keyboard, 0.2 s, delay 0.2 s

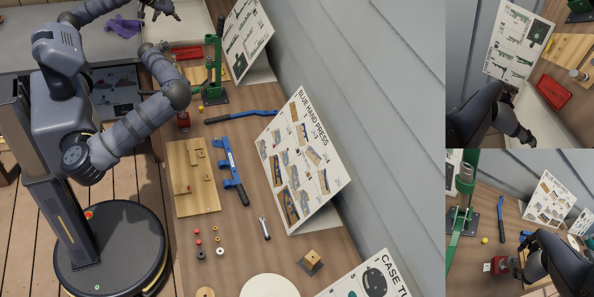R -150 1033 1155, 0 100 0, 95 0 -32, 20, tips 10 22 124, 16 71 125, 7 44 64, -10 42 57, -22 41 51. L -243 979 1622, -2 89 45, -100 0 -5, 70, tips 15 12 123, 16 -102 125, 6 -43 75, -10 -40 66, -22 -39 59. Base. Camera 1172, 1 75 66, 100 -1 0

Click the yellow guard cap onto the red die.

R> z2 middle 0 0 2 ring 1 0 1 little 0 0 2
